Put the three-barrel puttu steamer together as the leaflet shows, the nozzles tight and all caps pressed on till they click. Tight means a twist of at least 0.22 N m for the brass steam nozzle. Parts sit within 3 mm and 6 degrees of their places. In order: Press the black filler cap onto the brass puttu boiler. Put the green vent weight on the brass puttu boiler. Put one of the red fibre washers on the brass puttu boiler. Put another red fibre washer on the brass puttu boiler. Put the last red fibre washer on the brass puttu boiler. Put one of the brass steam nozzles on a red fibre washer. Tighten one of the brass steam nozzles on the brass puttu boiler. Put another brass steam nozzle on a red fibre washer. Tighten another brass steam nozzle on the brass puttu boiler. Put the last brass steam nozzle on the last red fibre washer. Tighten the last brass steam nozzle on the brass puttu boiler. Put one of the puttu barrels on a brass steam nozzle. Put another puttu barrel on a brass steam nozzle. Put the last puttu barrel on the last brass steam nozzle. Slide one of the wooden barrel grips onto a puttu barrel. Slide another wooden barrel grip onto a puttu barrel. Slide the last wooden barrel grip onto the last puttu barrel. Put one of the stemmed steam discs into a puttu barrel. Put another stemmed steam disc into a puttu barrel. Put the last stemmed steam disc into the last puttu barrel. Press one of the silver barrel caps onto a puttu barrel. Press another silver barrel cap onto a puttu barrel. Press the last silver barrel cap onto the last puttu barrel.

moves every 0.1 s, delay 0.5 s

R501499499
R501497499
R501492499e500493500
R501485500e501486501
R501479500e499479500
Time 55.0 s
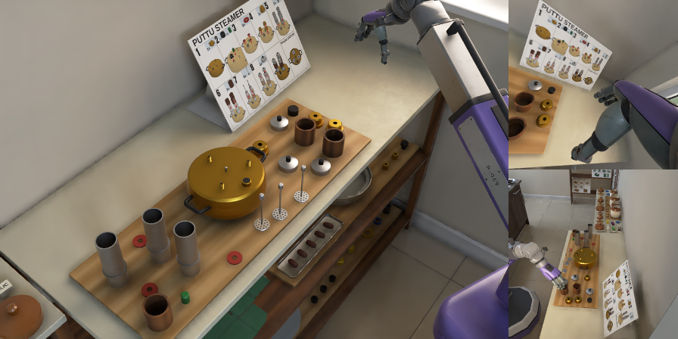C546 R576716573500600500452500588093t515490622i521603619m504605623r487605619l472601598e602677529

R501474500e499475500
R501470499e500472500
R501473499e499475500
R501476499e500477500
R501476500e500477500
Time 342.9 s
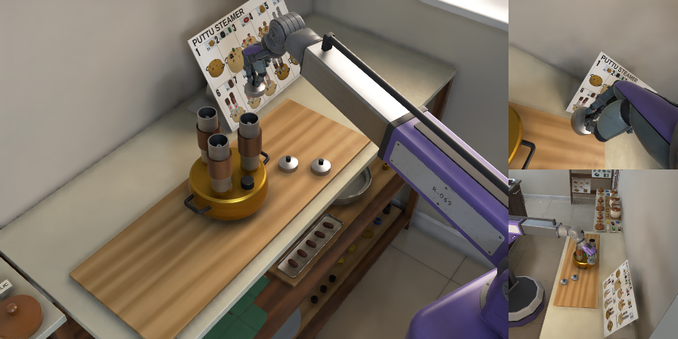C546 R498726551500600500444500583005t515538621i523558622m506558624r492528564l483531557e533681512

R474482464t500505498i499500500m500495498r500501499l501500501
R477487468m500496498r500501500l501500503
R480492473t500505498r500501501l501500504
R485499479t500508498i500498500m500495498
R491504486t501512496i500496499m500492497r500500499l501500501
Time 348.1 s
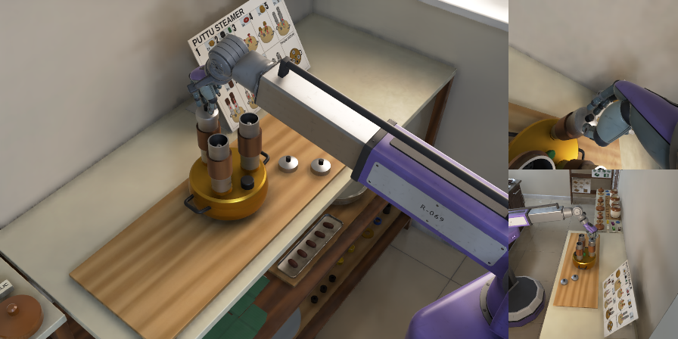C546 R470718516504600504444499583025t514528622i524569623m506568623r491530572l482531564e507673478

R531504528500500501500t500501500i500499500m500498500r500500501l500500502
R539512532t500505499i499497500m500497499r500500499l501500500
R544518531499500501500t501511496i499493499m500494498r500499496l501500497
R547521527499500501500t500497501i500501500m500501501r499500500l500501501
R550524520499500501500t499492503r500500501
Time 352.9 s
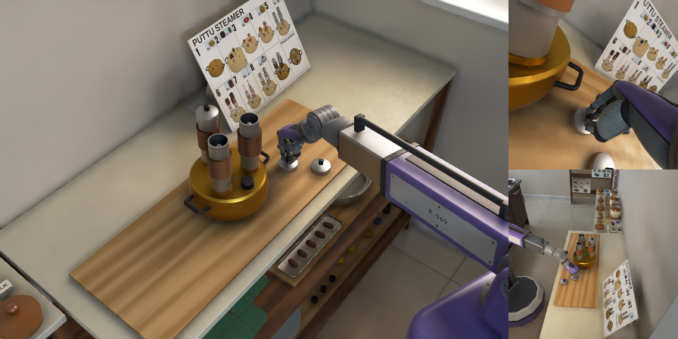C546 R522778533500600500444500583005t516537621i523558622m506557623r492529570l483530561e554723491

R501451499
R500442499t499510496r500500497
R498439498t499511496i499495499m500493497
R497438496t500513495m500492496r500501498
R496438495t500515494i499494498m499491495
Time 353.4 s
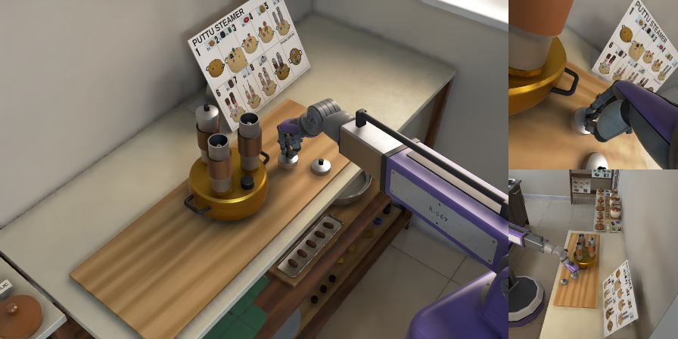C546 R522771533500600500444500583006t516537621i523558622m506557623r492528566l483531557e554719491

R494439494m499491496
R491440492
R488441488
R482447484
R475457478
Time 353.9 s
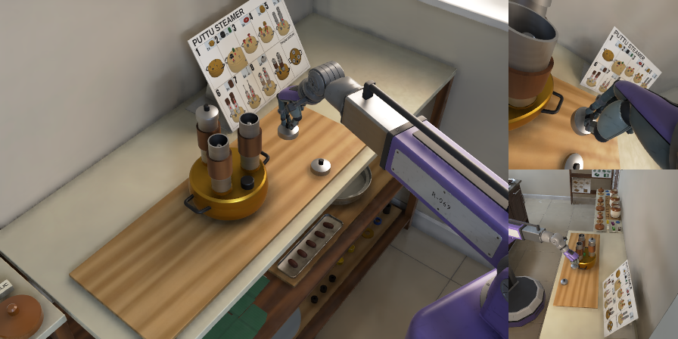C546 R521743532500600500444500583005t515537621i523558622m507557623r492529564l483531556e554696490

R469471473
R466485471
R468496472
R473500476
R480503482
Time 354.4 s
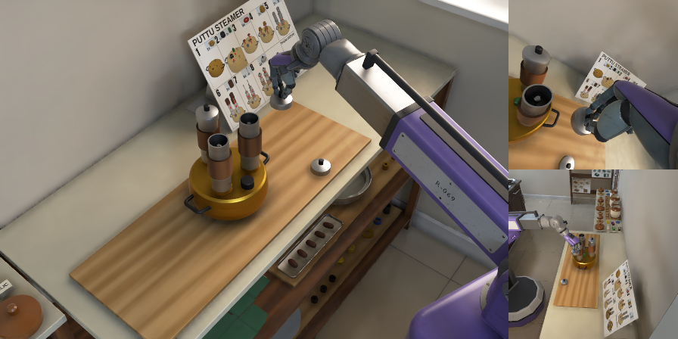C546 R514715526500600500444500583005t515537621i523557622m506557623r492529564l483531556e549672486

R488506488
R494507493t500511495i499496499m500492496
R498505497t500509497i499497499m500494497
R501503499
hold
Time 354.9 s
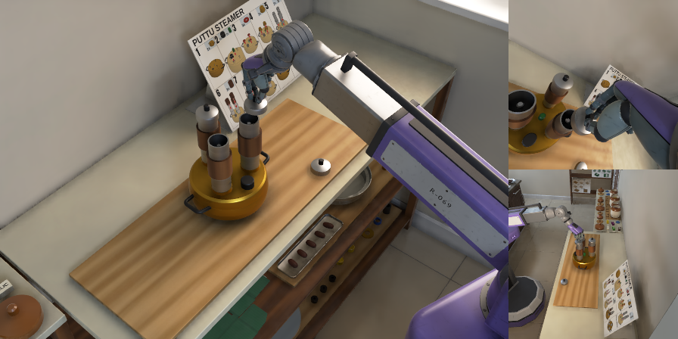C546 R499710513500600500444500583005t515537621i523557622m506557623r492529564l483531556e536666475

hold
hold
hold
hold
R501500500501500499500t500513495i499494499m500491496
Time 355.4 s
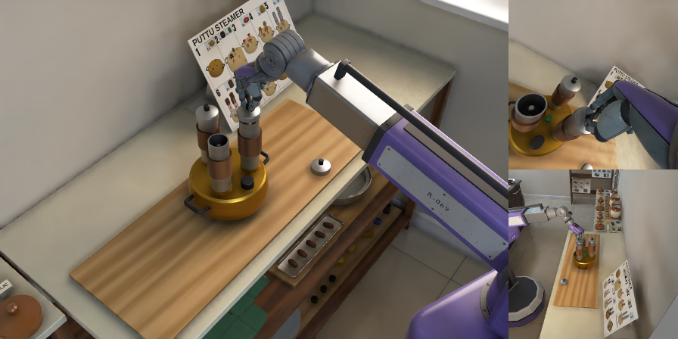C546 R496713510500600500444500583006t515537621i523558622m506558623r492529564l483531556e533669472

R501502500
R501504500501500499500t500514494
R501505500m499491496
R501505500t500513495i499496499
R501505500t500511496m499492497
R501506500
R502507500t500510496i500497499m500493497
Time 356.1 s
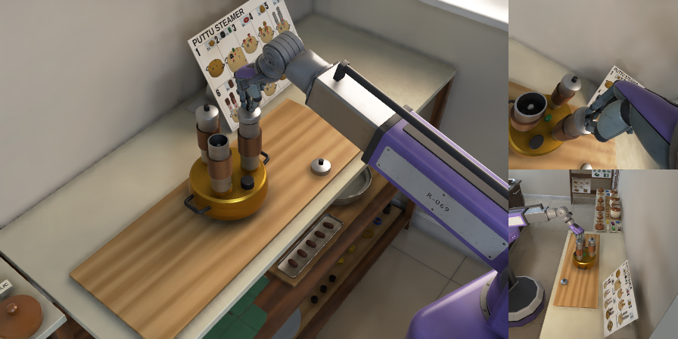C546 R496714510501600501444500583005t515537621i523557622m507558623r492529564l483531556e532669472

R502508499
R502507499t500509497
R501508499i499498499m499494497
R501510500t500510496i499497499m499493497
R501510500t502514495i499496499m499492497
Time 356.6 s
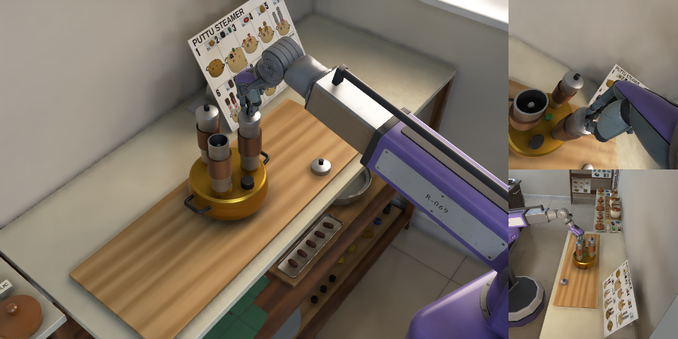C546 R496718511501600501444500583005t515537621i523557622m506557623r492529564l483531556e532673472

Rt503518492i499493498m500489495
Rt504521490i498491497m500487494
hold
Rt503521490
hold
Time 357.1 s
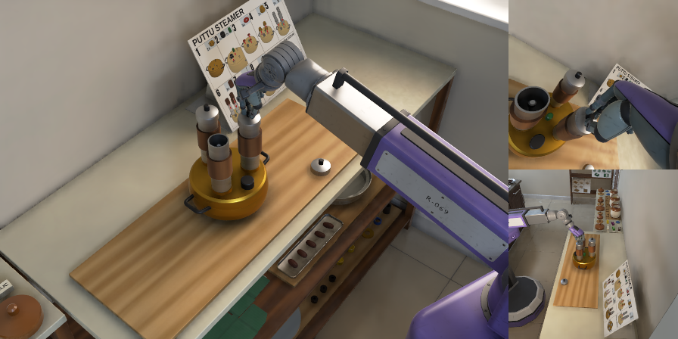C546 R496719510501600502444499583005t514537621i523557622m506558623r492529564l483531556e532674472

hold
R500507500t501511496i499495499m499494498
R500504500t500499500i500499500m499500500r501500500
R501502500i500501500m500501500r500500501
R501500500r499500500
Rt500499500i500502500m501502500r499500500
R501499500t500499500r500500499
Rt500494500i500508500m501506500r500501500
Rt500492501i500511500m500509501r499501505l500500506
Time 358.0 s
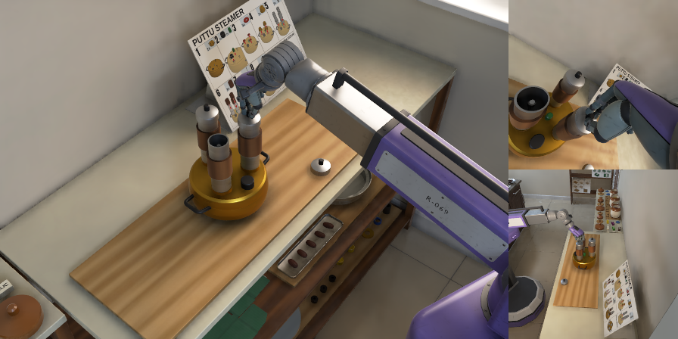C546 R496719510501600502444499583005t515537620i523558622m506558622r493529564l483531556e532674472

Ri500508500m499510501r499501506l500499507
Rt500497501i500502499r499500504l499501509
Ri500499499m499501500r500501503l500501505
R502496500i500498500m500498500r500501503
R502490499r500501503l500501502
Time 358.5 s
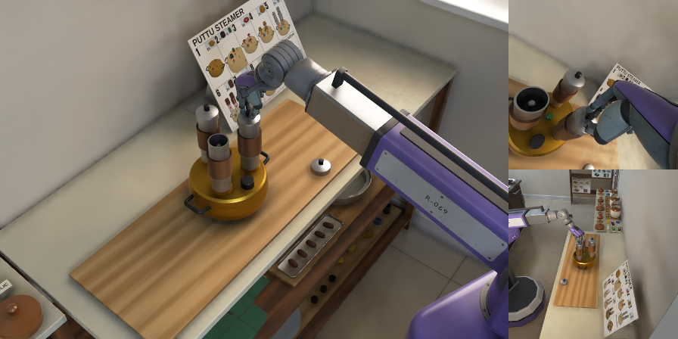C546 R496719511501600501444500583018t515531621i524566623m507564622r492530566l483530558e532674472

R507486502t500502500m500498500r499501505l500502506
R517485506t500501500
R530496511t500507498i500497499m500496499r500500501l500501502
R542513515t499500500i500499500m500499500r500500501l500500501
R547529517t500504499i500497499m500498499r500499499
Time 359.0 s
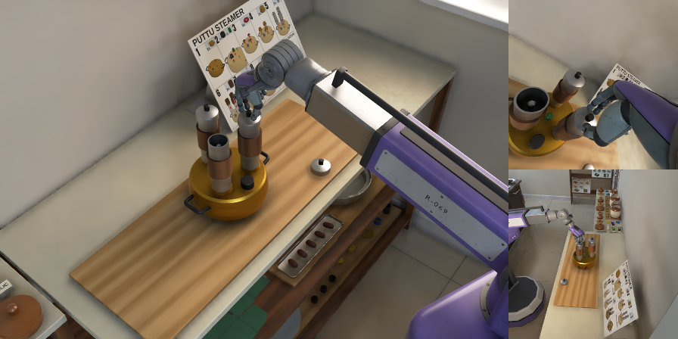C546 R496717511501600501444500583024t515528622i524567623m506568623r492531574l482531566e532673472

R548536517t501511497i499494499m500494498r500499496l501499498
R546537517t500498501i500501500m500500501r500499500l501500501
R546537517499500500500t500500501i500501500m500500501r500500501l501501501
R546539517499500501500t499492502i501503501m500503501l500501502
R544540516
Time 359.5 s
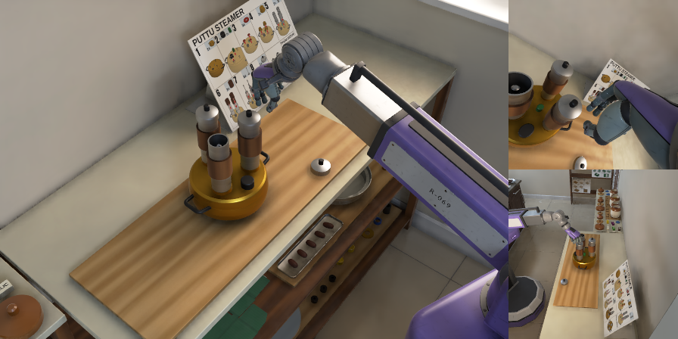C546 R511720516501600501444500583018t515532621i524565623m506565622r491531578l482532570e545675476

R539542514
R533545512
R525546509
R518546506
R511541503
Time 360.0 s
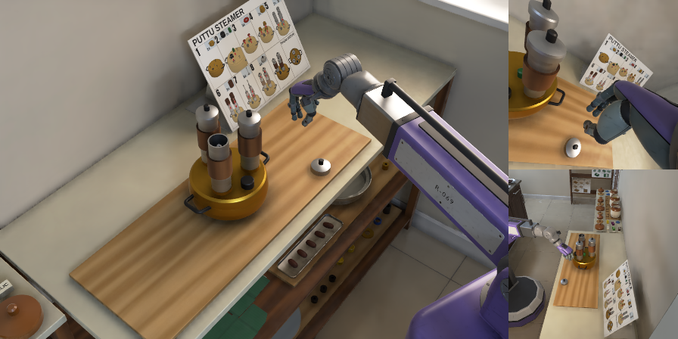C546 R532739525500600500444500583018t515531621i524565623m506564623r491531578l482532570e564691483

R507535501
R504527501
R502521500
R501515500
R501509500
